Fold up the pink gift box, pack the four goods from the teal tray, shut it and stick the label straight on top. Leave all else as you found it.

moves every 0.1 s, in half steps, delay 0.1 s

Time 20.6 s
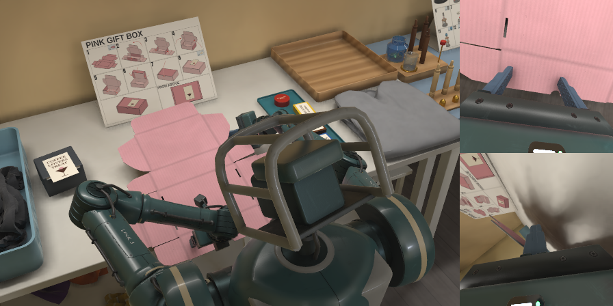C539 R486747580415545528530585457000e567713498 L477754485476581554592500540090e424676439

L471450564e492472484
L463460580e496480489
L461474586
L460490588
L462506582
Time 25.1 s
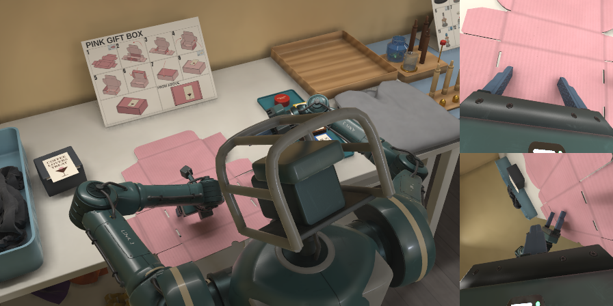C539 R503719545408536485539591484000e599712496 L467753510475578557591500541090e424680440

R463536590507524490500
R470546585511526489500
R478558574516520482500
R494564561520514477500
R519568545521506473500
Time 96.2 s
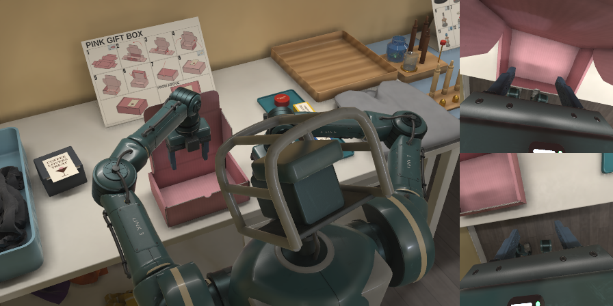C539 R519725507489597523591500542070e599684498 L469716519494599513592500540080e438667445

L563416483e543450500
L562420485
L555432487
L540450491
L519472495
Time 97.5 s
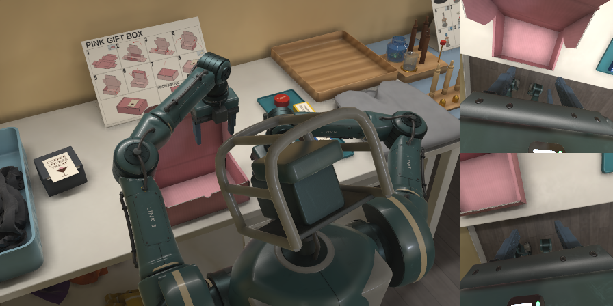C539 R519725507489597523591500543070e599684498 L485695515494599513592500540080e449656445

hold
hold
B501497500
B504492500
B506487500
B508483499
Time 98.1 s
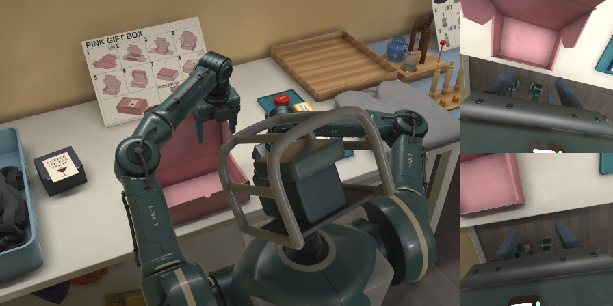C539 R521725510489597523591500542070e601684500 L487695517494599513592500540080e451656448

B510480499
B513477500
B514473500
B515470499
B516467499
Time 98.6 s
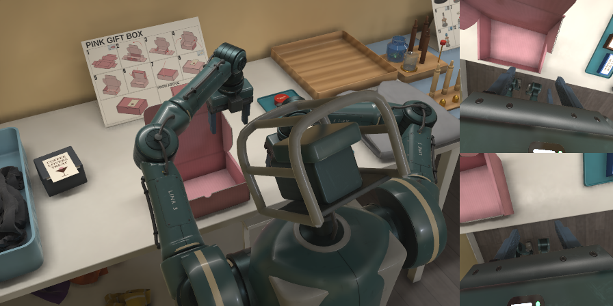C539 R531725521489597523591500542070e611684511 L497695528495599513592500540080e461656459

B518466500
B519463500
B520462499
B519462499
B520461499
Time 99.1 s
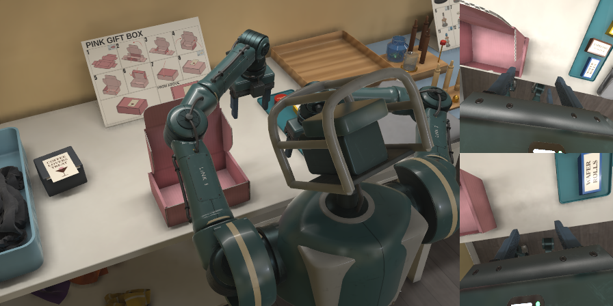C539 R547725539489597523591500542070e625684528 L513695547494599513592500540080e475656476

B520461499
B520461499
B519463500
B518464500
B517466499
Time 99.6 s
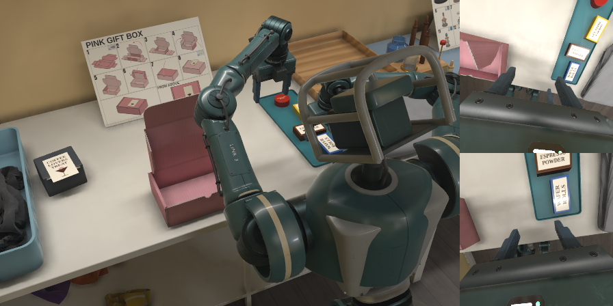C539 R560725555489597523591500542070e640684545 L526695562494599513592500540080e490656493

B517467499
B515470500
B513474500
B512477500
B510480499
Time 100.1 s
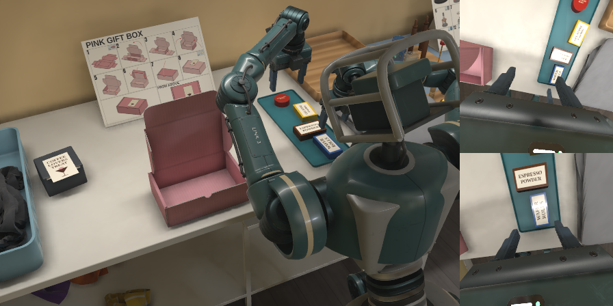C539 R572725567489597523591500542070e652684557 L538695575494599513592500540080e501656506

B508483499
B506488500
B504492500
hold
hold
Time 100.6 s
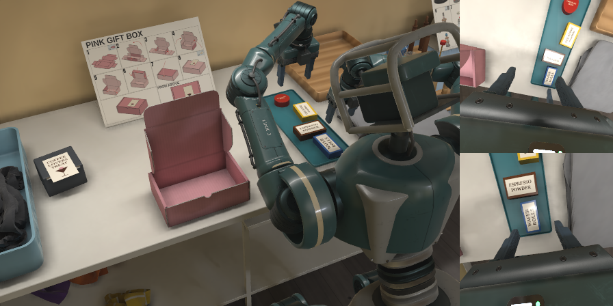C539 R576725572489597523591500542070e656684562 L542695580494599513592500539080e506656511

hold
hold
hold
R500500500500500500503 L500478500502500501500
L500452500504500501500
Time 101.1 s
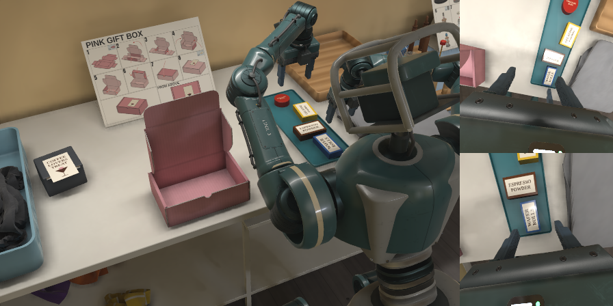C539 R576725572489597523591500542070e656684562 L542694580494599513592500539080e506656511

L500424500508500503500
R499502504 L500408500509500505500
R493508520500502500500 L500402500509500505500
R484516541 L500402500509500505500
R473524565500504500500 L500418500509502505500
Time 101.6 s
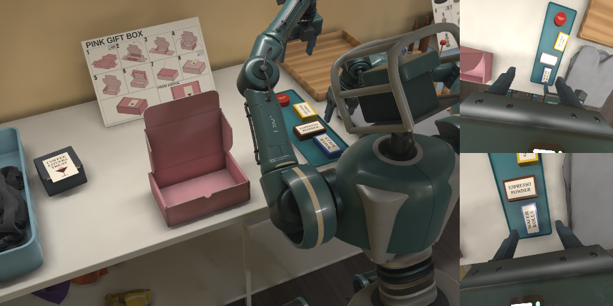C539 R575726576489597524591500541073e655685563 L542670580491597521592500539080e515647508

R466530583500506500500 L502440501
R463532590500508500500 L500468500503500502500
R463534590499508502500
R460534591500506503500
R462534592502506501500
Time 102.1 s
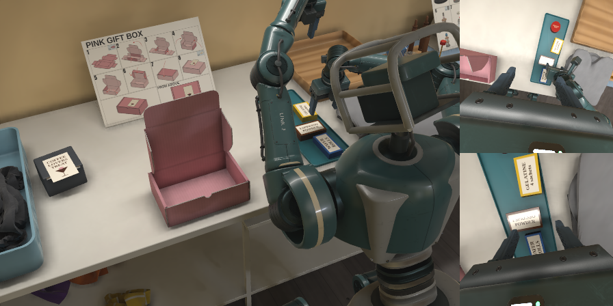C539 R566735599491597523594500535073e643689565 L542662580490597524592500539080e520645507

R462534592502506501500
R464532589502506501500
R468528574502506501500
R476522557
R486512532502502501500
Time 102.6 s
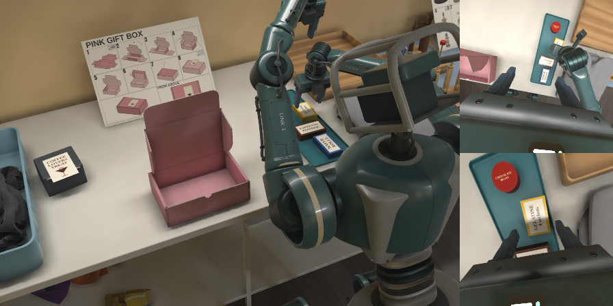C539 R558743620492597524595500531073e625692565 L542662580490597524592500539080e520645507

hold
hold
hold
hold
R500498500
R501496498
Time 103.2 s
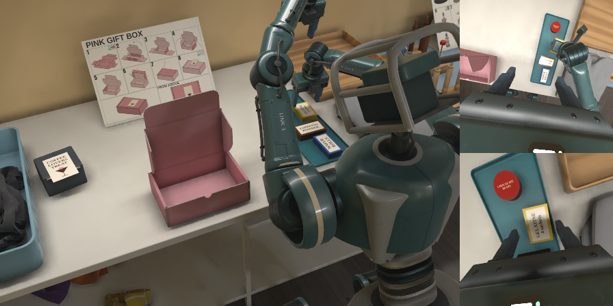C539 R557743621492597525595500530073e624693565 L542662580490597524592500539080e520645507

R501496496 L500498503
hold
R498498499
hold
hold
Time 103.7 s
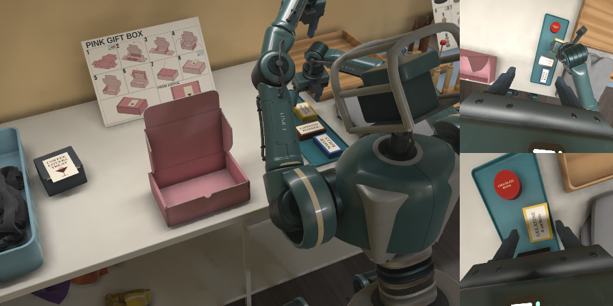C539 R557742621492597525595500530073e624692565 L542662580490597524592500539080e521645507

R500510503
R502522507
R504534505
R502538501
R500534500
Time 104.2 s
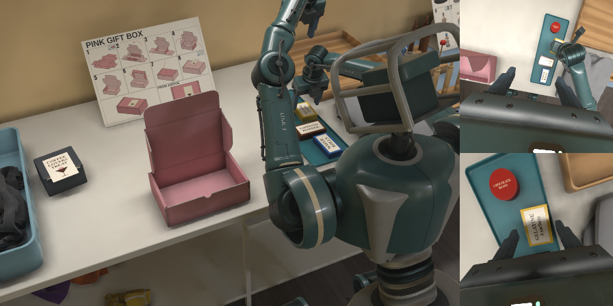C539 R558749622492597525595500530073e624695565 L542662580490597524592500539080e521645507

R499524502
R500514500
hold
hold
hold
R500500500500502500460 L500500500500500500487
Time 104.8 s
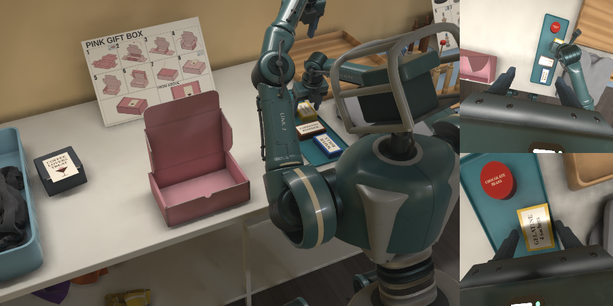C539 R558752622492597525595500530073e624697565 L542662580490597524592500539080e521645507

R500500500500502500460
R500500500500500500460
R500500500500500500460
R500500500500500500490
R500500500500500500490
